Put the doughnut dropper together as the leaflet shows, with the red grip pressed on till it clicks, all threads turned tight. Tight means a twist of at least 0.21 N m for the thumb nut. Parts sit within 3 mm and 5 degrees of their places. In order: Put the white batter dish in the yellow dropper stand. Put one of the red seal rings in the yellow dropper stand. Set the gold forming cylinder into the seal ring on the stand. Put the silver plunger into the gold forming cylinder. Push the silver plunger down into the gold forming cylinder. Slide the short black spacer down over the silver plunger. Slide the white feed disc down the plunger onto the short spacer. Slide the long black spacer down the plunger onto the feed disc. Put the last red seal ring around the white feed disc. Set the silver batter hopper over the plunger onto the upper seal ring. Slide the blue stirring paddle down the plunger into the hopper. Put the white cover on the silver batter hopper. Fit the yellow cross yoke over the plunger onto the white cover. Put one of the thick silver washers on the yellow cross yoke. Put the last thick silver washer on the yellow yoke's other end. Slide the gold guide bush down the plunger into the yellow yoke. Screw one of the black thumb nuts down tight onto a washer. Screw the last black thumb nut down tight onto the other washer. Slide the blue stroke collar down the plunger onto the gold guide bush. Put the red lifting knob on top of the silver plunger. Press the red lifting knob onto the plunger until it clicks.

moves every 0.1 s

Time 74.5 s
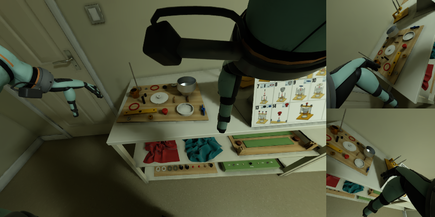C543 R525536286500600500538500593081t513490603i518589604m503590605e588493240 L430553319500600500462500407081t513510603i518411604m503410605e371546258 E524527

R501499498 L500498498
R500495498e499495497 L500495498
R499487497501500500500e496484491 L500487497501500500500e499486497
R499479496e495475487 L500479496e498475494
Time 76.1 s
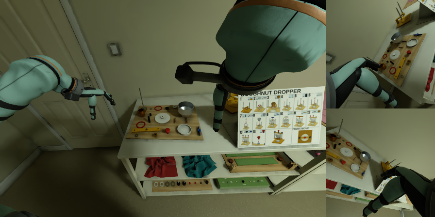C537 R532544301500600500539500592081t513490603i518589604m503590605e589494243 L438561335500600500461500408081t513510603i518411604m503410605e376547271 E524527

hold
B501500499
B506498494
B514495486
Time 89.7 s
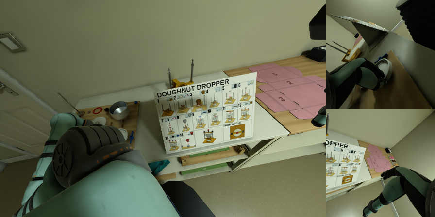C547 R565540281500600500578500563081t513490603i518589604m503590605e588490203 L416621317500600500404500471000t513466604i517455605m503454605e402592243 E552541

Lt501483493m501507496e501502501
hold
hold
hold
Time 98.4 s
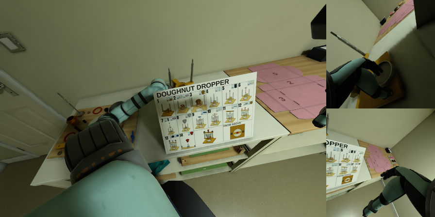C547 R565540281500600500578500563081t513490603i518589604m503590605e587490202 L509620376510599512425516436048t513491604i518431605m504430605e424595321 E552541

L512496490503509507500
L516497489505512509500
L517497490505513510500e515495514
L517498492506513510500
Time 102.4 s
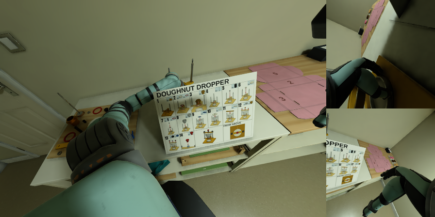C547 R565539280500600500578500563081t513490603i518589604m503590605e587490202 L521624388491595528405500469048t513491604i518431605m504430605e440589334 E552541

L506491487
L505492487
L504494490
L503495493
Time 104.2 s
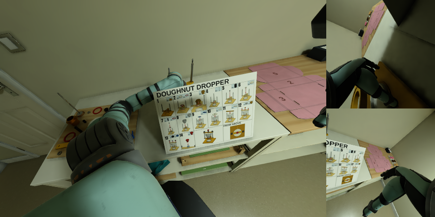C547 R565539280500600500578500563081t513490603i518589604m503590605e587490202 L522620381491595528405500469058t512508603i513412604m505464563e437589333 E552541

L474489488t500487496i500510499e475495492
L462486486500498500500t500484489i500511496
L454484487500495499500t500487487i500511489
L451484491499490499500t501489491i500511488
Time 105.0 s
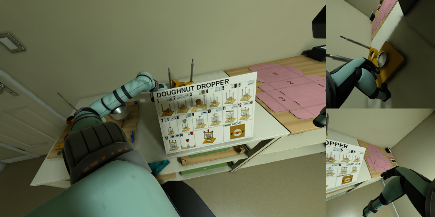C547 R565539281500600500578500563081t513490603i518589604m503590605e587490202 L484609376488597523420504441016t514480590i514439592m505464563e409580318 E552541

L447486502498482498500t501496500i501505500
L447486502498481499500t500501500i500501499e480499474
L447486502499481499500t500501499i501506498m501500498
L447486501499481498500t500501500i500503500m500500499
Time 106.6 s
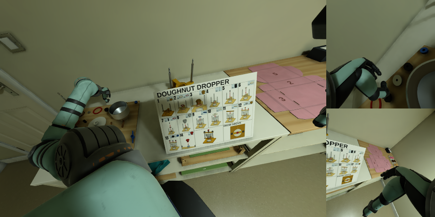C547 R565540281500600500578500563081t513490603i518589604m503590605e588490203 L398607376494600503518504402010t514477590i515445592m505464563e392581282 E552541

L460518496500481497500
L461519496500482497500e506513497
L461519494501482497500
L462520493502483499500
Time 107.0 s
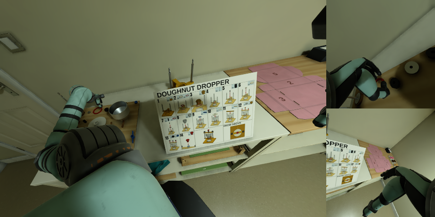C547 R565540281500600500578500563081t513490603i518589604m503590605e588490202 L381616374499600502545503411010t514477590i515445592m505464563e394586280 E552541

L463520491502484500500
L471516492501488501500
L481511494501492501500
L489506496501495500500
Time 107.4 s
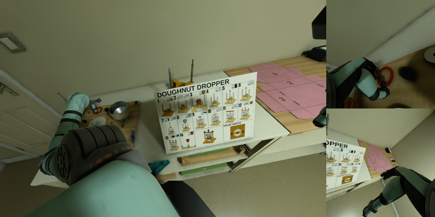C547 R565540281500600500578500563081t513490603i518589604m503590605e588490203 L369623372498600503558504419010t514477591i515445592m505464563e396589278 E552541

L493502497501497500500
hold
hold
hold
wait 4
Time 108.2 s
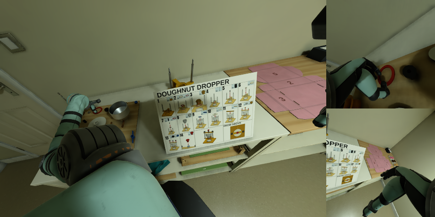C547 R565540281500600500578500563081t513490603i518589604m503590605e588490203 L368624371498600504560505420010t514477591i515445592m505464563e396590278 E552541

L500507498
L500515498
L500515498
L500511498
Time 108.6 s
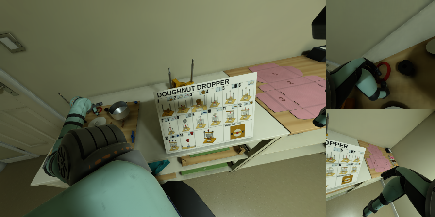C547 R565540281500600500578500563081t513490603i518589604m503590605e588490203 L368630371498600504560504420010t514477591i515445592m505464563e397592278 E552541

L500507499
L500503499
L500501499
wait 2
Lt500496501i500505500
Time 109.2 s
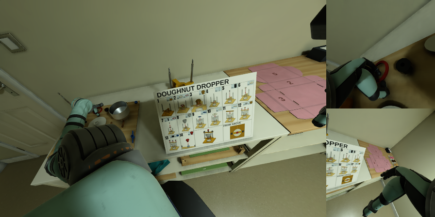C547 R565540281500600500578500563081t513490603i518589604m503590605e588490203 L368631371498600504560505420010t514477590i515445591m505464563e398593278 E552541

hold
hold
Lt501497500i501505500
Li501505500
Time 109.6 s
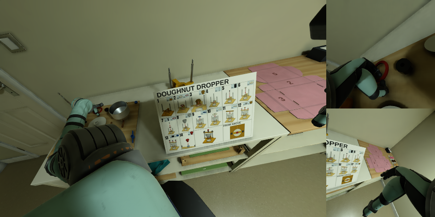C547 R565540281500600500578500563081t513490603i518589604m503590605e587490203 L368631372498600504560505420004t514473590i515450591m505464563e398593279 E552541

hold
Lt500498501i500504501
Lt500498501i500504501
Lt500497501i500504500
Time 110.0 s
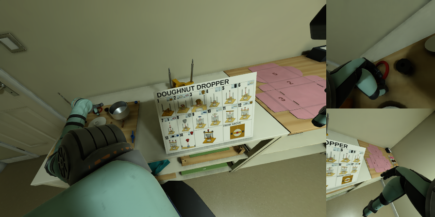C547 R565540281500600500578500563081t513490603i518589604m503590605e588490203 L368631372498600504560505420000t514471590i516455592m505464563e398593278 E552541

Lt500499499i500502499m500500499
Lt501498498i501502498m500500498
Lt501496498i501504498m500500497
hold
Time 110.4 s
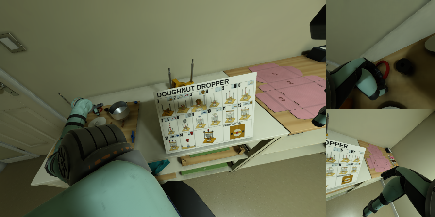C547 R565540281500600500578500563081t513490603i518589604m503590605e588490203 L368631371498600504560505420000t514471589i516455591m505464561e398593278 E552541

Lt501495499m500500497
Lt501494498i501505498
hold
Lt501493498i501506497m500500498
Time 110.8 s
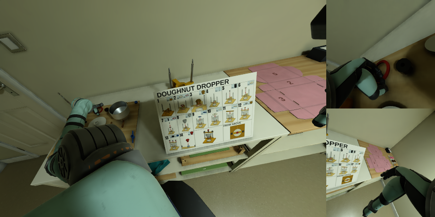C547 R565540281500600500578500563081t513490603i518589604m503590605e588490203 L368631371498600504560505420000t515471590i517455591m505464558e398593278 E552541

Lt501493497i500507496m500500497
Li500506497
Lt501494498m500500498
Lt501495498i501505498m500499498
hold
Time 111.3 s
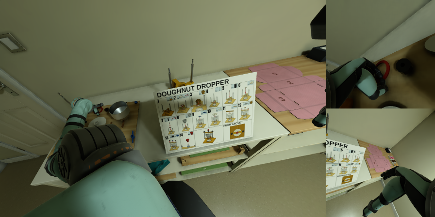C547 R565540281500600500578500563081t513490603i518589604m503590605e588490203 L368631371498600504560505420000t515471590i516455591m505463554e398593278 E552541

Li500504498
L500500499t501496498
L500497498t501496499
L499494498
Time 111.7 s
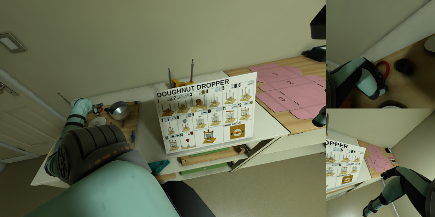C547 R565540281500600500578500563081t513490603i518589604m503590605e588490203 L368631371498600504560504420000t515471590i516455592m505462554e398593278 E552541

L499491499
L500490499m500500501
L501489499t500496498
L500490499
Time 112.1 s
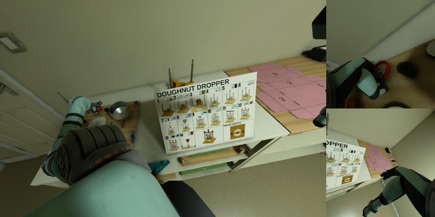C547 R565540281500600500578500563081t513490603i518589604m503590605e588490203 L368627371498600504560505420000t515471591i516455592m505463554e397592278 E552541

L500492499
L500495499
hold
hold
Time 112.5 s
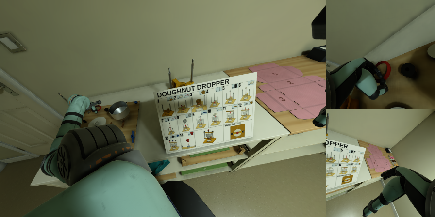C547 R565540281500600500578500563081t513490603i518589604m503590605e588490203 L368626371498600504560505420000t515471590i516455592m505463554e396591278 E552541

L509487500500502500500
L519476503501505499500
L528470506501507499500
L536467508500508499500
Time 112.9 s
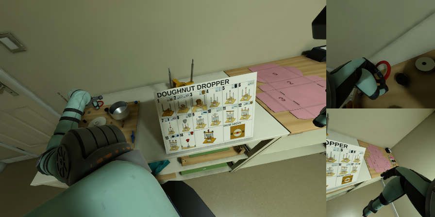C547 R565540281500600500578500563081t513490603i518589604m503590605e588490203 L378616374499600505553505415000t515471590i516455592m505463554e395588278 E552541

L542467508500508499500
L543468508500507500500
L543469508499506500500
L544469508499506499500e499487522
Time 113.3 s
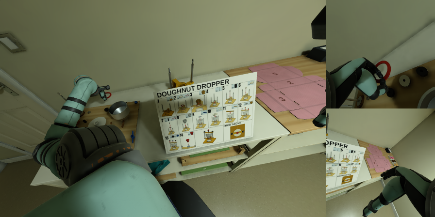C547 R565540281500600500578500563081t513490603i518589604m503590605e588490203 L397603378499600504544504410000t515471590i516455592m505463554e393582284 E552541

L544469508500507499500
L543469509500507500500
L543469509500507500500
L544470508500507500500
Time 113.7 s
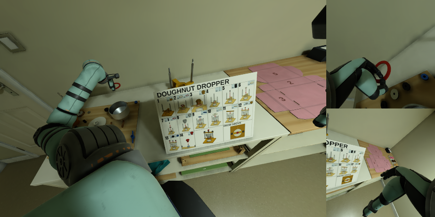C547 R565540281500600500578500563081t513490603i518589604m503590605e588490202 L417590382499600504535504406000t515471590i516455592m505463554e393574295 E552541

L545471507500506499500
L545472507500506499500
L546474507499505500500
L548477507499503499500
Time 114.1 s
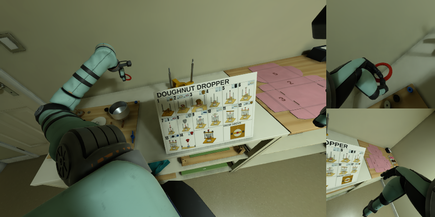C547 R565540281500600500578500563081t513490603i518589604m503590605e588490202 L440577387500600503527503404000t515471590i516455592m505463554e398558311 E552541

L550481507
L550483506500501499500
L550485505
L551486505499500499500
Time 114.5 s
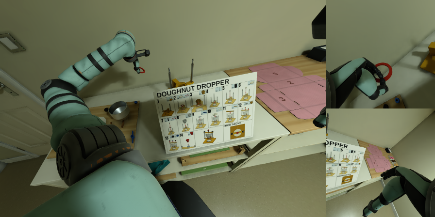C547 R565540281500600500578500563081t513490603i518589604m503590605e588490202 L460572390500600502526502404000t515471590i516455592m505463554e405547321 E552541

L551485505
L551485505
L551486505500501499500
L551488505499501499500
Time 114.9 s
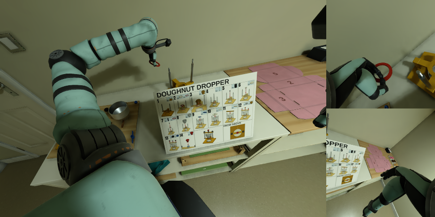C547 R565540280500600500578500563081t513490603i518589604m503590605e587490202 L483567393501600501526500403000t515471590i516455592m505463554e421530331 E552541

L551495504
L549504503500501498500
L542519500500505498500
L534534497500509498500
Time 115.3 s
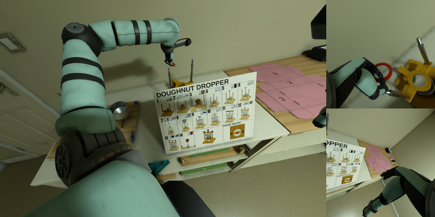C547 R565540280500600500578500563081t513490603i518589604m503590605e587490202 L503573395501600499522499402000t515471590i516455592m505463554e441517334 E552541

L525543495500510499500
L518547493501509499500e519508507
L515547493500508498500e520507506
L514543493500507498500e523504504
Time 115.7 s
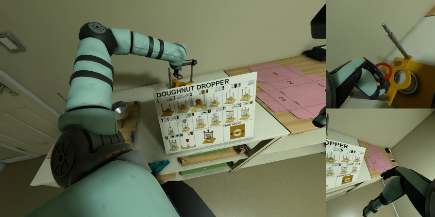C547 R565539280500600500578500563081t513490603i518589604m503590605e587490202 L512594392502600499510499400000t515471590i516455592m505463554e451518337 E552541

L510532494501506499500
L506521496500505499500
L503512497
L501506498500501500500
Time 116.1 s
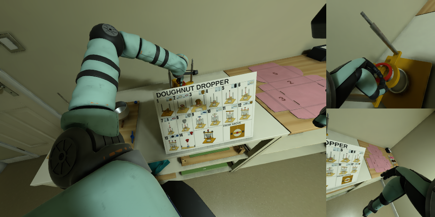C547 R565539280500600500578500563081t513490603i518589604m503590605e587490202 L515603391503600499504499400000t515471590i516455592m505463554e457520338 E552541

L500502498
L500499498
hold
hold
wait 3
